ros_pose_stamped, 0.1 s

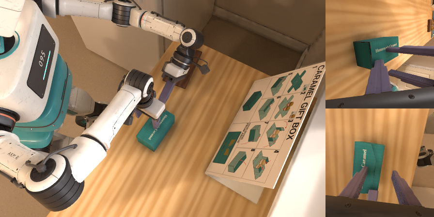R 439 -98 81, 0 0 -100, -85 53 0, 63. L 478 -54 83, -41 -65 -64, -29 -57 77, 0. Base. Camera 526 -416 925, -4 39 -92, 100 3 -3
right_pose: {position: {x: 0.4393, y: -0.0985, z: 0.0811}, orientation: {x: -0.483, y: 0.876, z: -0.001, w: 0.001}}
right_gripper: {position: 0.0625}
left_pose: {position: {x: 0.4779, y: -0.0540, z: 0.0826}, orientation: {x: 0.876, y: -0.229, z: -0.131, w: 0.403}}
left_gripper: {position: 0.0000}
base: {forward: 0.0000, left: 0.0000, turn_left: 0.000}

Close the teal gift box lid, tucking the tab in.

right_pose: {position: {x: 0.4395, y: -0.0994, z: 0.0821}, orientation: {x: -0.482, y: 0.876, z: 0.000, w: -0.001}}
right_gripper: {position: 0.0628}
left_pose: {position: {x: 0.4783, y: -0.0545, z: 0.0798}, orientation: {x: 0.877, y: -0.227, z: -0.131, w: 0.402}}
